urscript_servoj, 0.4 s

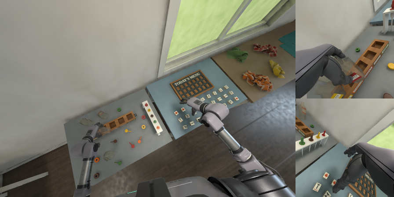R joints -27 41 131 35 -58 1, 350 -330 1092, 0 0 -100, 91 42 0, 96, tips 15 -12 123, 26 105 124, 5 106 125, -16 106 122, -40 102 103. L joints -26 21 108 26 -39 -3, 342 342 950, 6 -9 -99, -99 13 -7, 48, tips 15 -14 124, 23 -77 125, 5 -77 125, -12 -42 56, -28 -40 51. Torso joints 702. Base. Camera 215 -11 1789, 35 -7 -93, -20 -98 0
servoj([-0.4779, 0.7227, 2.2912, 0.6158, -1.0198, 0.0214]) # right
rq_move(0) # right
set_thumb([0.015, -0.012, 0.123]) # right
set_index([0.026, 0.105, 0.124]) # right
set_middle([0.005, 0.106, 0.125]) # right
set_ring([-0.016, 0.106, 0.122]) # right
set_little([-0.040, 0.102, 0.103]) # right
servoj([-0.4586, 0.3739, 1.8769, 0.4557, -0.6887, -0.0523]) # left
rq_move(127) # left
set_thumb([0.015, -0.014, 0.124]) # left
set_index([0.023, -0.077, 0.125]) # left
set_middle([0.005, -0.077, 0.125]) # left
set_ring([-0.012, -0.042, 0.056]) # left
set_little([-0.028, -0.040, 0.051]) # left
set_torso([0.702])
set_base([0.000, 0.000, 0.0000])

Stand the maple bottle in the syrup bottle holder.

servoj([-0.4775, 0.7240, 2.2899, 0.6188, -1.0181, 0.0213]) # right
servoj([-0.3252, 0.0429, 1.7175, -0.1305, -0.6686, 0.3820]) # left
rq_move(165) # left
set_thumb([0.017, -0.041, 0.119]) # left
set_index([0.022, -0.064, 0.123]) # left
set_middle([0.005, -0.064, 0.122]) # left
set_little([-0.027, -0.039, 0.052]) # left
